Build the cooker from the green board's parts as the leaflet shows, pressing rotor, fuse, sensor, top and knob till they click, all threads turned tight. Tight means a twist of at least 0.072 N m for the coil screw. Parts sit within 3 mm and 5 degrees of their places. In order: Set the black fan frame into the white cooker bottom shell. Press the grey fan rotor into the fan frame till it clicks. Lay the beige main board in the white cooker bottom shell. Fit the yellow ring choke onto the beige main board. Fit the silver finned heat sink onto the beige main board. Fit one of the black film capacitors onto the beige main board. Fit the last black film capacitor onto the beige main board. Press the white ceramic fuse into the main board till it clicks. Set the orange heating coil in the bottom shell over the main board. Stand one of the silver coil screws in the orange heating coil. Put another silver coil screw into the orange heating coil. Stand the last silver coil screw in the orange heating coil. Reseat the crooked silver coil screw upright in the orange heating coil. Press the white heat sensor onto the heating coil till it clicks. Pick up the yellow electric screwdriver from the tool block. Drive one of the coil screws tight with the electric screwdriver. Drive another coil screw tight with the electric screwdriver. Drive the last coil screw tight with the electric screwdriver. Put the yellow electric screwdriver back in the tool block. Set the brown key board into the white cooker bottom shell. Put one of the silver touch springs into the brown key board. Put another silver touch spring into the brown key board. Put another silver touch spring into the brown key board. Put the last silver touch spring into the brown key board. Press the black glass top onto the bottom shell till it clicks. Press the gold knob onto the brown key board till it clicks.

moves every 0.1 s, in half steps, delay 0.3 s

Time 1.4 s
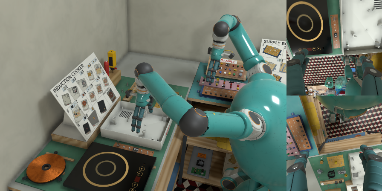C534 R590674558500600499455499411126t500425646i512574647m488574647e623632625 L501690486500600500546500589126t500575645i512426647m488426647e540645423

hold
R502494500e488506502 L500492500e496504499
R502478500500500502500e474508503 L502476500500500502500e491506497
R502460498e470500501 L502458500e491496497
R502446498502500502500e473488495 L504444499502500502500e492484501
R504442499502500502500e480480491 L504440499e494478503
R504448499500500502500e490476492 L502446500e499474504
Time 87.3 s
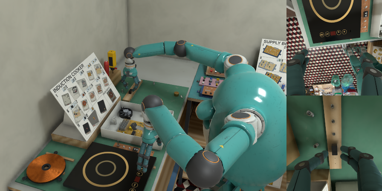C534 R481733617500600500595500468030t500476646i512523647m488523647e554661605 L508696439500600500549500587126t500575645i512426647m488426647e538640371

R500504500
hold
hold
Rt500506500i500494500m500494500
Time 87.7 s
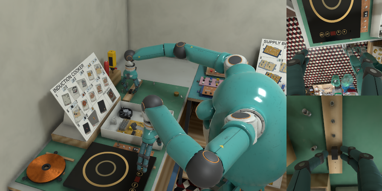C534 R481737617500600500595500468030t500476646i512523647m488523647e554663605 L508696439500600500548500587126t500575645i512426647m488426647e538640371

hold
Rt500506500i500494500m500494500
Rt500506500i500494500m500494500
Rt500506500i500494500m500494500
Rt500506500i500494500m500494500
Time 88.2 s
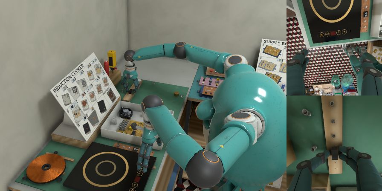C534 R481737617500600500595500468021t500481646i512519647m488519647e554663605 L508696439500600500548500587126t500575645i512426647m488426647e538640371

Rt500502499i500498499m500498499
Rt500508496i500494497m500494497
Rt500514493i500490495m500490495
Rt500517492i500487495m500487495
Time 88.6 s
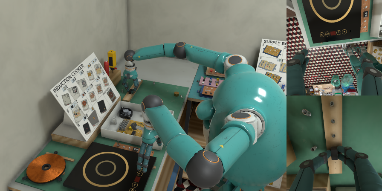C534 R481737617500600500595500468013t500485647i512515648m488515648e554663605 L508696439500600500548500587126t500575645i512426647m488426647e538640371

R500482500m500487495
R500448500
R500418496500498500500
R502404485500494500500
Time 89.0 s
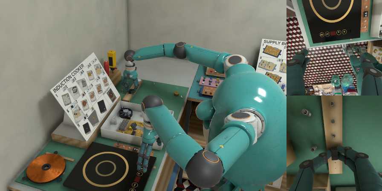C534 R481737617500600500595500468011t500486645i512514646m488514647e554663605 L508696439500600500548500587126t500575645i512426647m488426647e538640371

R505418466499476498500e510448505
R506452446499446498500
R509482428502424499500
R511494420500416500500
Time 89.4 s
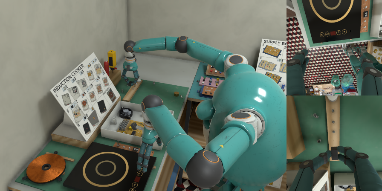C534 R481717613500600500597500476010t500486645i512514647m488514647e556652606 L508696439500600500548500587126t500575645i512426647m488426647e538640371

R511496415500416500500
R510498414499416498500
R510498414502416499500
R512500414502416499500
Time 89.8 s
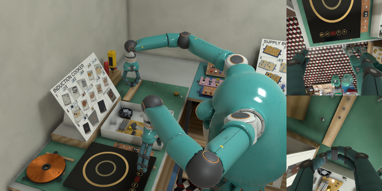C534 R483715599500600500596499527010t500486645i512514647m488514647e558650608 L508696439500600500548500587126t500575645i512426647m488426647e538640371

R511498413500416500500
R511498413500416500500
R511498415502418499500e481492477
R511500415502418499500
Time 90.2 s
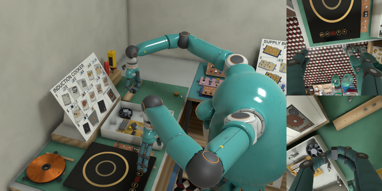C534 R486715581501600502562498578010t500486645i512514647m488514647e556649606 L508696439500600500548500587126t500575645i512426647m488426647e538640371

R510498414500416500500
R512500414500416500500
R512498414500416500500
R511498415500418500500
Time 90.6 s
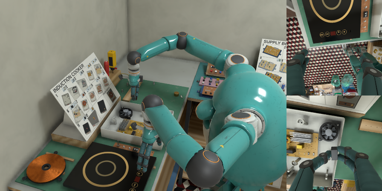C534 R488714562500600503505497600010t500486645i512514647m488514647e553648602 L508696439500600500549500587126t500575645i512426647m488426647e538640371

R511498415501418502500
R511498415501416502500
R510504418501416502500
R510512425501420502500e476504461
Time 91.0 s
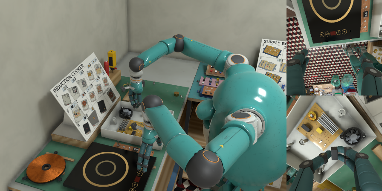C534 R491714544498600502446497584010t500486645i512514647m488514647e547649595 L508696439500600500548500587126t500575645i512426647m488426647e538640371

R507526444500438500500
R505546466500470500500
R503562486
R501566494
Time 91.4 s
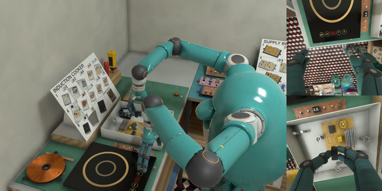C534 R493717526496600502406496535010t500486645i512514647m488514647e541651585 L508696439500600500548500587126t500575645i512426647m488426647e538640371

R500556500
R498536501
R498518501
R500508500
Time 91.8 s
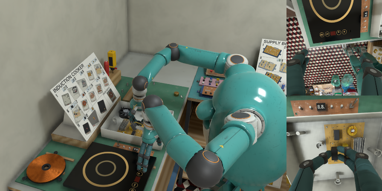C534 R494728524497600501405496532010t500486645i512514647m488514647e539656584 L508696439500600500548500587126t500575645i512426647m488426647e538640371

hold
R500502500
hold
hold
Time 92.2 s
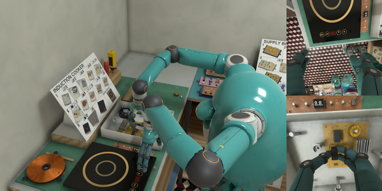C534 R494732524496600501405496532010t500486645i512514647m488514647e539659583 L508696439500600500548500587126t500575645i512426647m488426647e538640371

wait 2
R502500499500498500500
R505500497500494500500
R507502496
R504508500502498499500
R501512502
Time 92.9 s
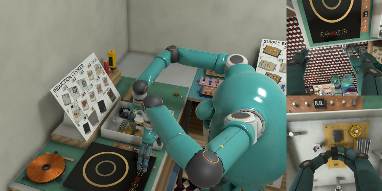C534 R494732524496600501405496531010t500486645i512514647m488514647e539659583 L508696439500600500548500587126t500575645i512426647m488426647e538640371

R500512500
R499510498
R500510500
R500510500
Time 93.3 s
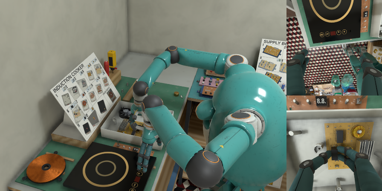C534 R495734524497600502404496529010t500486645i512514647m488514647e539660583 L508696439500600500548500587126t500575645i512426647m488426647e538640371

R500510500
R500508500
hold
R500500500
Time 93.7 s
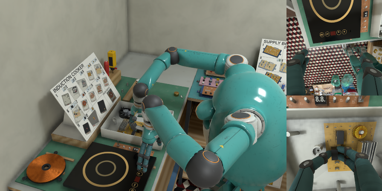C534 R494736523497600502404496529010t500486645i512514647m488514647e539661583 L508696439500600500548500587126t500575645i512426647m488426647e538640371

hold
hold
hold
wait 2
Rt500509497i500492497m500492497
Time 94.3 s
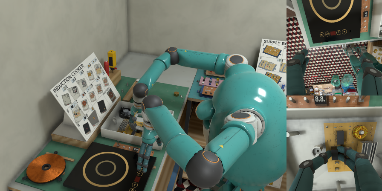C534 R494736523497600502404496529010t500487645i512514647m488514647e539661583 L508696439500600500548500587126t500575645i512426647m488426647e538640371

Rt500502500i500499500m500499500
Rt500499500i500501500m500501500
Rt500498500i500503500m500503500
Rt500497500i500503500m500503500
Rt500495500i500504500m500504500
Rt500495500
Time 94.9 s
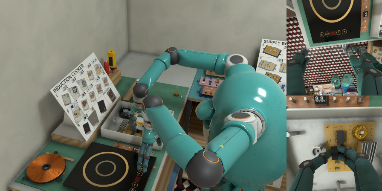C534 R494736523497600502404496529013t500485646i512516647m488516647e539661583 L508696439500600500548500587126t500575645i512426647m488426647e538640371

hold
Rm500502500
Rm500502500
R500490500
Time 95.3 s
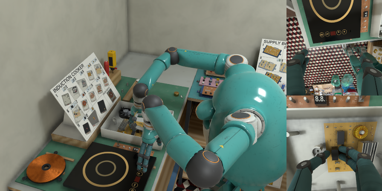C534 R494737523497600502404496529022t500480646i512520647m488519647e539661583 L508696439500600500548500587126t500575645i512426647m488426647e538640371

R500464500m500502500
R497444502498510501500m500501500
R491442508497534499500
R484452512497558499500m500499500
R478460514497572499500
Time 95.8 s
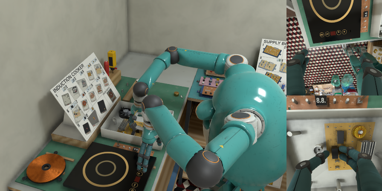C534 R494731523497600502405496530024t500479646i512520647m488521647e539658583 L508696439500600500548500587126t500575645i512426647m488426647e538640371

R479468516497580499500
R477470517497582499500
R479472516497576499500
R481476512497566499500
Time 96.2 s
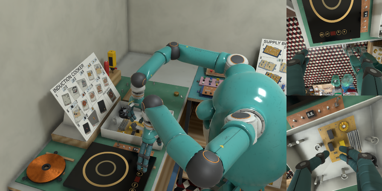C534 R491722525497600501422497562024t500479646i512520647m488520647e540654584 L508696439500600500548500587126t500575645i512426647m488426647e538640371

R486484509497550499500
R493492504500524500500
R498498501500506500500
hold
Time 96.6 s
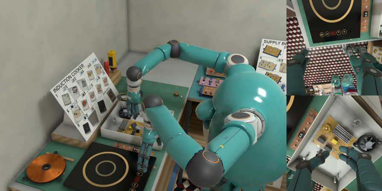C534 R487717529498600501467499594024t500479646i512520647m488520647e540652583 L508696439500600500548500587126t500575645i512426647m488426647e538640371

hold
Rt500498500i500501500m500502500
Rt500488504i500512503m500512504
Rt500472505i500531504m500531504
Rt500458502i500541501m500544501
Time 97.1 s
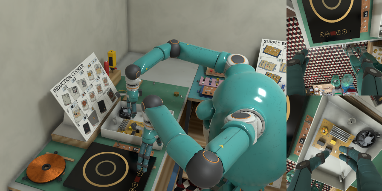C534 R486715529498600500477499597024t500479646i512520647m488520647e540651583 L508696439500600500548500587126t500575645i512426647m488426647e538640371

Rt500460497i500539497m500542496
Ri500529495m500528495
Rt500484496
Rt500493498
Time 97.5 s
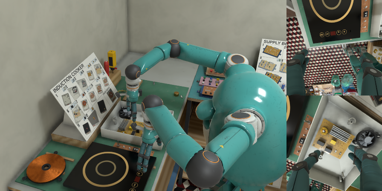C534 R486716529498600500477499597101t500440650i512558650m488560650e540651583 L508696439500600500548500587126t500575645i512426647m488426647e538640371

Rt500496499
Rm500501500 B500500499
B500503492
B500508480
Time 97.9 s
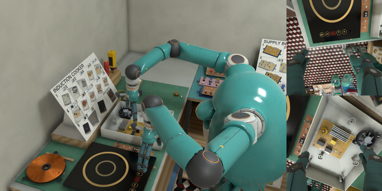C534 R486716529498600500477499597126t500426646i512574647m488573647e540651583 L508696439500600500548500587126t500575645i512426647m488426647e538640371

B499513465
B499518451
B500523440
B500526433
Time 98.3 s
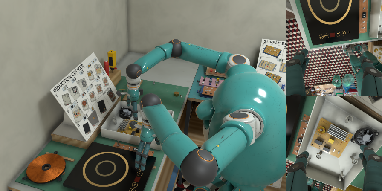C534 R488716532498600500481499598126t500424646i512574647m488574647e542651584 L506696441500600500552500585126t500575645i512426647m488426647e535640371

B500527428
B500527427
B500527429
B499525434
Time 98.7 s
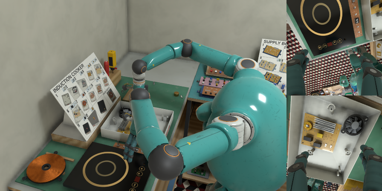C534 R496716545498600501502499600126t500424646i512574647m488574647e561651584 L495696453500600500569500573126t500575645i512426647m488426647e507640379

B499522442
B500517453
B500512467
B500507482
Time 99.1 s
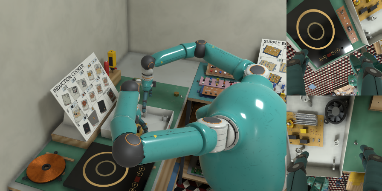C534 R505716555498600501520499598126t500424646i512574647m488574647e575651582 L488696464500600500581500559126t500575645i512426647m488426647e489640388

hold
hold
hold
hold
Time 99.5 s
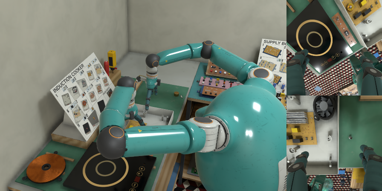C534 R510716559499600501528499596126t500424646i512574647m488574647e584651580 L485696470500600500585500552126t500575645i512426647m488426647e478640396

hold
hold
R524504520500514500500t500508500i500492500m500492500
R549508545500528500500t500512500i500488500m500488500
R571510566498540499500t500511500i500488500m500489500
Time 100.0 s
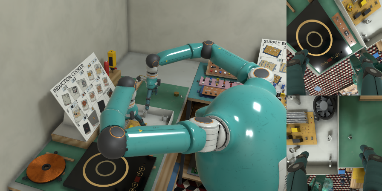C534 R510716559499600501528499596126t500424646i512574647m488574647e584651580 L485696470500600500585500552126t500575645i512426647m488426647e478640396

R583512574497546501500t500509499i500489499m500489499
R588514577497550501500t500507500i500489500m500489500
R589514580498552499500t500506500i500488500m500489500
R590514581499552497500t500506500i500488500m500488500
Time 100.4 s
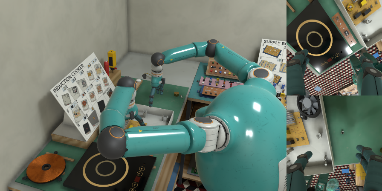C534 R522717569499600501549500587108t500436646i512562647m488562647e598651588 L485696470500600500585500552126t500575645i512426647m488426647e478640396

R590514581498552499500t500507499i500488496m500488497
R590514581498552499500t500508500i500488492m500488493e587490511
R589514580498550499500t500508500i500487485m500487487
R579514572499548497500t500509498i500488487m500488486
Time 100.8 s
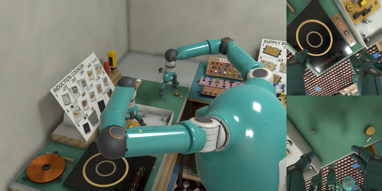C534 R538720584499600501575500566090t500443646i512550647m488550647e613651593 L485696470500600500585500552126t500575645i512426647m488426647e478640395

R567516561501542498500t500509494i500489491m500490490
R543520539500526500500t500509491i500490497m500490496
R520522518t500510487i500489499m500490499
R504516505t500511489i500488500m500488500
